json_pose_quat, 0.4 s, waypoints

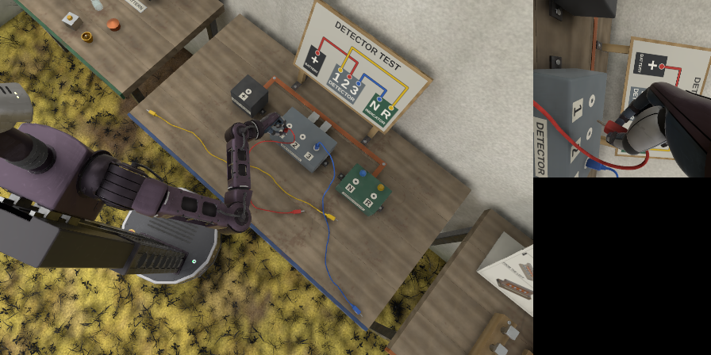R 486 -422 142, 14 -77 -62, 99 11 8, 4, tips 15 27 105, 13 49 106, 5 38 52, -9 36 47, -18 35 43. Base. Camera 24 -537 1204, 25 10 -96, 38 -92 1
{"arm": {"position": [0.486, -0.422, 0.142], "rotation": [0.350, 0.612, 0.659, -0.262], "gripper": 0.004, "thumb": [0.015, 0.027, 0.105], "index": [0.013, 0.049, 0.106], "middle": [0.005, 0.038, 0.052], "ring": [-0.009, 0.036, 0.047], "little": [-0.018, 0.035, 0.043]}, "base": [0.000, 0.000, 0.000]}

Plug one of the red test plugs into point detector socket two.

{"arm": {"position": [0.513, -0.482, 0.134], "rotation": [0.364, 0.604, 0.611, -0.359], "gripper": 0.000, "thumb": [0.016, 0.039, 0.101], "index": [0.015, 0.038, 0.102], "ring": [-0.008, 0.035, 0.047], "little": [-0.018, 0.034, 0.044]}, "base": [0.000, 0.001, -0.001]}
